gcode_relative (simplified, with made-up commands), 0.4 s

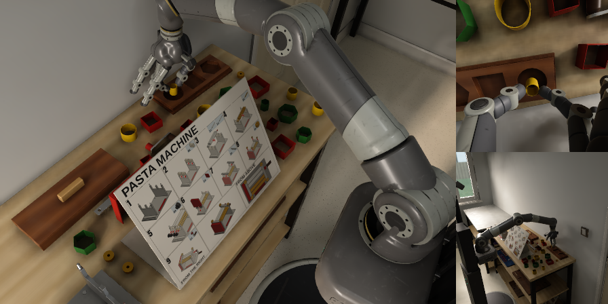R 768 -209 63, 2 3 -100, 37 93 4, 22, tips 0 -23 176, 30 116 164, 0 22 178, -30 116 164. Base. Camera 199 518 915, 27 -55 -79, -86 -50 5

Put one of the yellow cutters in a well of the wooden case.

G91 G1 X0.5 Y0.1 Z-11.5 A0.0 B0.0 C0.0 S7.0
